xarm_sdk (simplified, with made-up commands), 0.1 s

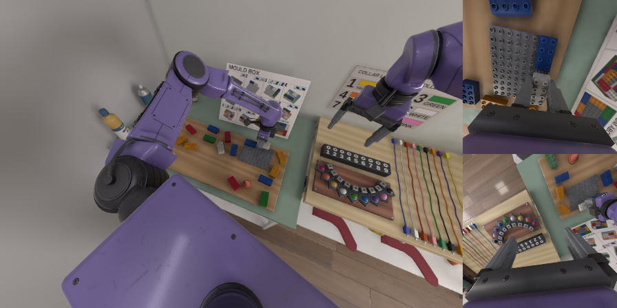R 538 -56 355, 0 0 -100, 0 100 0, 94. L 551 196 64, -1 0 -100, 96 27 -1, 31. Base. Head 38 59. Camera 103 42 705, 40 31 -86, 61 -79 0
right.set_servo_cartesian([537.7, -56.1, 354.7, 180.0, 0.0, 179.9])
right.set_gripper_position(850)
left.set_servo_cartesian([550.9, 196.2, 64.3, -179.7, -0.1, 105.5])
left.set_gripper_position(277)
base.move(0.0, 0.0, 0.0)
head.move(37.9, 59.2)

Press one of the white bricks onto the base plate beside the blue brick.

right.set_servo_cartesian([537.7, -56.1, 354.6, 180.0, 0.0, 179.9])
left.set_servo_cartesian([550.1, 197.3, 51.9, -180.1, -0.3, 105.0])
left.set_gripper_position(6)
base.move(0.1, 0.0, 0.0)
